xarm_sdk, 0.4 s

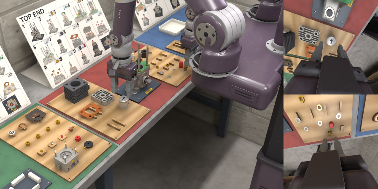R 335 -216 923, 0 0 -100, -1 -100 0, 24. L 412 140 943, 0 -1 -100, -99 -13 0, 49. Base. Camera -291 1036 1771, 46 -66 -59, -82 -58 2
right.set_servo_cartesian([334.7, -216.0, 922.8, 179.9, -0.2, -0.5])
right.set_gripper_position(214)
left.set_servo_cartesian([412.2, 140.1, 943.1, 180.0, -0.4, -82.7])
left.set_gripper_position(446)
base.move(0.0, 0.0, 0.0)

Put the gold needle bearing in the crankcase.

right.set_servo_cartesian([334.2, -216.4, 914.1, 180.0, -0.1, 0.0])
left.set_servo_cartesian([412.0, 140.6, 943.3, 180.1, -0.4, -82.5])
base.move(-0.1, 0.1, 0.0)
